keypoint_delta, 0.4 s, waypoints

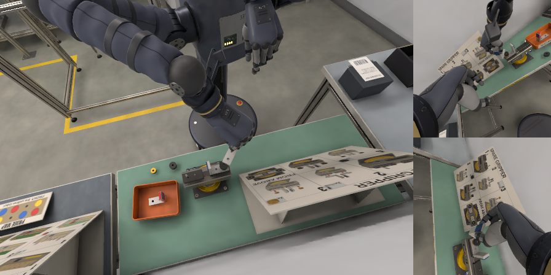R 38 454 214, -1 100 -3, 89 0 -45, 9, tips 15 30 124, 15 63 125, 7 45 63, -10 42 56, -22 42 51. L 89 374 399, 0 100 0, -23 0 97, 19, tips 15 -23 124, 15 -71 125, 7 -43 74, -10 -41 66, -22 -39 59. Camera 668, -8 90 44, 100 8 0

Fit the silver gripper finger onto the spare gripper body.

R435469462507499501479499495t502519494i503482493m500500500r500500501l500500500 L500500500499500504501500496t500500500i500500500m500500500r500500500l500500500
